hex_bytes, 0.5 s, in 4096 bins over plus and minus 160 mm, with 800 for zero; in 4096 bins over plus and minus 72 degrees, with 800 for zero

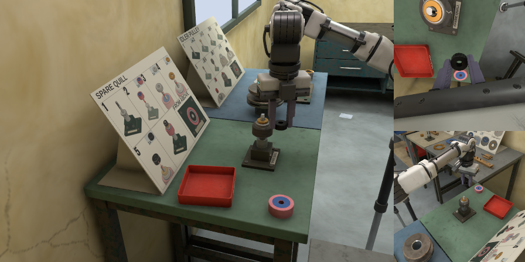R 180 385 739, 0 100 0, 100 0 5, 30. Camera 545, -3 47 88, 100 6 0

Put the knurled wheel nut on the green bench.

7368398CA801800A22FF9
